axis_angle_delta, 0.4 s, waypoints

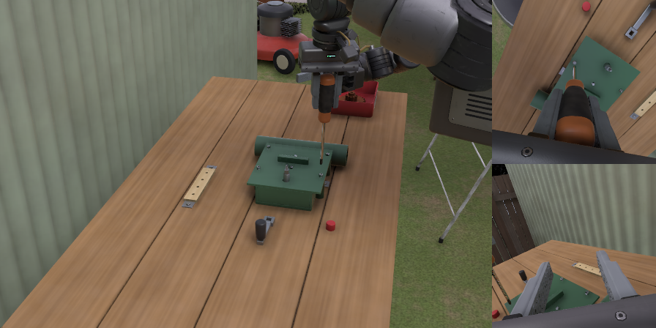R 500 -123 192, 40 91 0, 91 -40 0, 54. L 384 31 226, 3 -3 -100, 80 61 1, 29. Base. Camera -109 1059 721, 48 -72 -49, -83 -55 -1

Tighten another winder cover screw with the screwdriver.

right position: 0.0 0.0 0.0; rotation: -0.45 0.86 0.22 0.1
left position: 0.0 0.0 -0.2; rotation: -0.13 0.06 0.99 0.4; gripper: 0.0
base: 0.0 0.0 0.0
